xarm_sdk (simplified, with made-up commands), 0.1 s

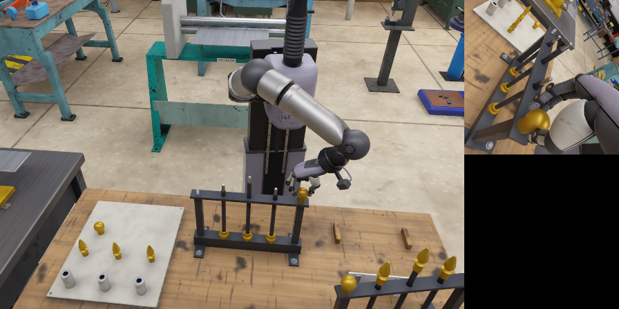R 490 -45 228, 1 0 -100, -42 -91 0, 18, tips 2 21 103, 21 48 104, 5 57 105, -8 36 47. Base. Camera 1177 -276 906, -79 6 -61, 7 100 0
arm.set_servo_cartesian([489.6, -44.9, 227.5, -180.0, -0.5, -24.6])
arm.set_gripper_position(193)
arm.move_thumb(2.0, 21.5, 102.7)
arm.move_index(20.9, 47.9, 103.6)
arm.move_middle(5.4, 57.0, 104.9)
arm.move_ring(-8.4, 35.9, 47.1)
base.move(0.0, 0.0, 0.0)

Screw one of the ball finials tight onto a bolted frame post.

arm.set_servo_cartesian([483.9, -43.9, 227.8, -180.1, 0.1, -25.5])
arm.set_gripper_position(38)
arm.move_thumb(23.2, 63.3, 78.0)
arm.move_index(16.5, 29.9, 94.2)
arm.move_middle(4.4, 32.1, 91.4)
arm.move_ring(-8.3, 36.0, 47.0)
